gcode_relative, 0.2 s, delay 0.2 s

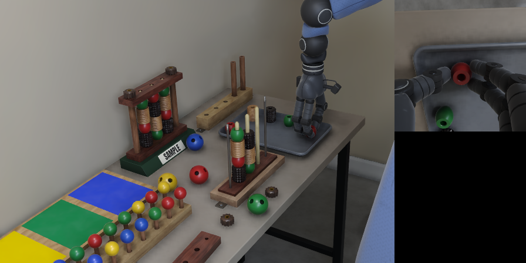R 603 -372 32, 1 0 -100, -5 100 0, 25, tips 0 -25 177, 15 23 178, -15 22 178. Base. Camera -247 945 840, 63 -62 -46, -73 -68 -7

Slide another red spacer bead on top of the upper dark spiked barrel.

G91 G1 X0.0 Y1.3 Z22.8 A0.0 B0.0 C0.0 S9.1
M100 (index) 0.0 -1.0 -0.2
